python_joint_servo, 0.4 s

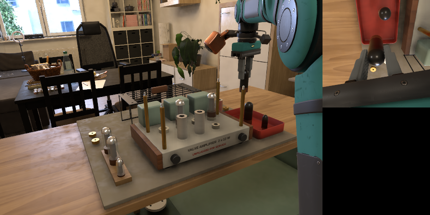R joints 56 18 73 0 89 -45, 501 -647 198, 0 0 -100, 20 98 0, 29. Camera 146 176 399, 65 -67 -35, -73 -68 -6
arm.servo_j([0.974, 0.320, 1.268, 0.002, 1.554, -0.777])
arm.gripper.move(0.029)

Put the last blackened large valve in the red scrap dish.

arm.servo_j([0.974, 0.319, 1.308, 0.003, 1.515, -0.776])
arm.gripper.move(0.021)
